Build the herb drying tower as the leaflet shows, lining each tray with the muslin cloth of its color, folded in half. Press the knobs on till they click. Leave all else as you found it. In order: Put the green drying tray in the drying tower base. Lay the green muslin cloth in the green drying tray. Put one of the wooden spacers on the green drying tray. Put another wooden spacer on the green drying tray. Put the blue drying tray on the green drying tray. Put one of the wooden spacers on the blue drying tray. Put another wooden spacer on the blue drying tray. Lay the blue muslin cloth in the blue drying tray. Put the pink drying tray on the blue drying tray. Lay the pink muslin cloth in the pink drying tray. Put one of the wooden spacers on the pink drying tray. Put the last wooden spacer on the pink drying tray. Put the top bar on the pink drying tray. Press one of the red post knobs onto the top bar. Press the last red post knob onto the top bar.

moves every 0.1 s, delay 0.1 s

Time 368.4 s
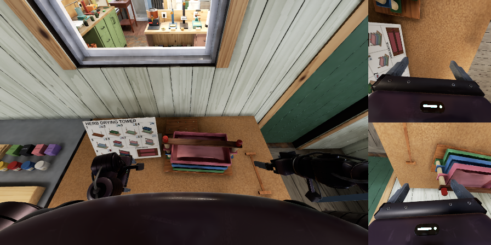C555 R593636290490590542402499479110e617556191 L438658281500600505500505400110e442612188 E500554

R515502484 L499500499
R509501490
R503500495
hold
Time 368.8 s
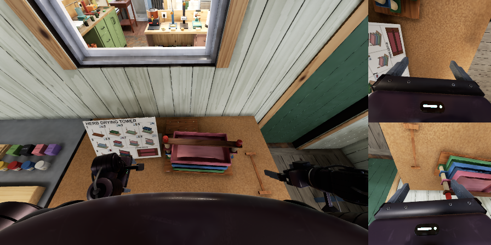C555 R599637283490590542402499479110e610554183 L438658280500600505500505400110e442612188 E500554

R499500500
hold
hold
hold
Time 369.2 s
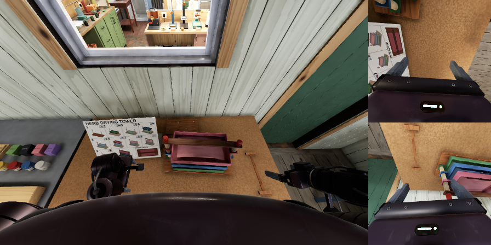C555 R600638283490590542402499479110e610553182 L438658280500600505500505400110e442612188 E500554

L498500500
hold
hold
hold
hold
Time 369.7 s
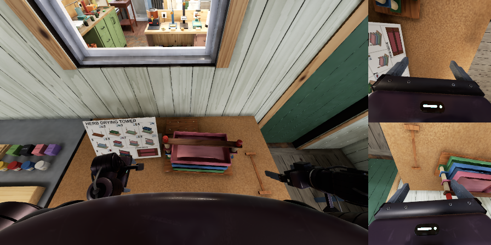C555 R600638283490590542402499479110e610553182 L437658280500600505500505400110e442612188 E500554

hold
hold
hold
hold
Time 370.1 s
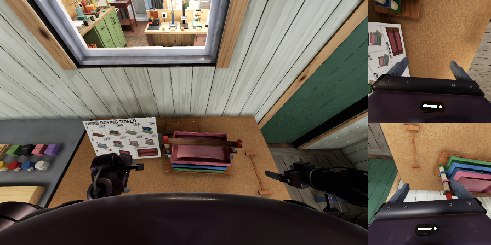C555 R600638283490590542402499479110e610553183 L437658280500600505500505400110e442612188 E500554

done
